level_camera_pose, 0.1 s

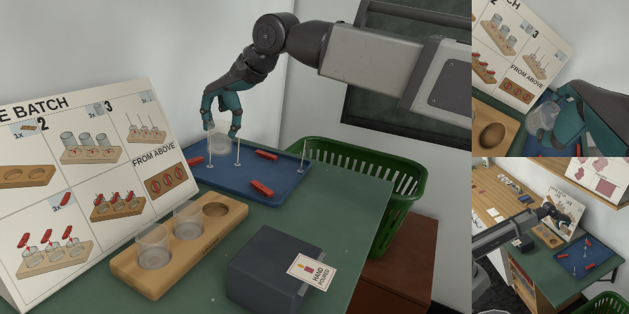R -23 241 644, 0 100 1, -78 -1 63, 49, tips 15 15 122, 24 79 123, 6 80 123, -8 29 64, -17 31 56. Camera 426, 2 43 90, 100 -5 0
R494560411500600501422499563049t500500500i500500500m500500500r500500500l500500500

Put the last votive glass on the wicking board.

R494564399500600500422500563035t501514497i499491499m500492499r500500499l501500501
